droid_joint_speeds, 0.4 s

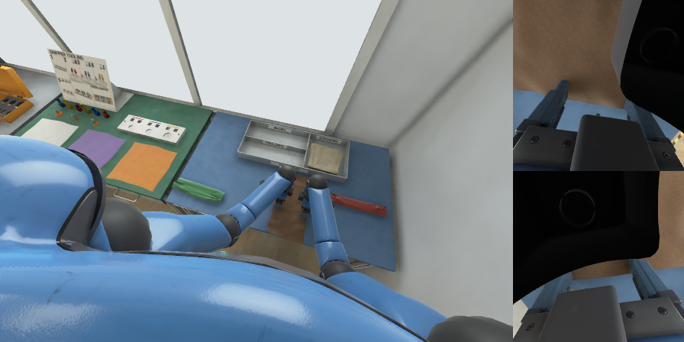R joints -16 10 77 0 -87 -74, 475 -103 22, 0 -1 -100, 100 0 0, 85. L joints -26 16 68 0 -84 -64, 482 18 22, 0 0 -100, -100 0 0, 85. Torso joints 808. Base. Camera 95 20 897, 49 15 -86, 29 -96 0

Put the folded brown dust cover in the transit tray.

[0.00, 0.01, -0.07, 0.00, 0.06, 0.00, 0.10, 0.00, 0.01, -0.07, 0.00, 0.05, 0.00, 0.10, 0.000, 0.000, 0.000, 0.000]
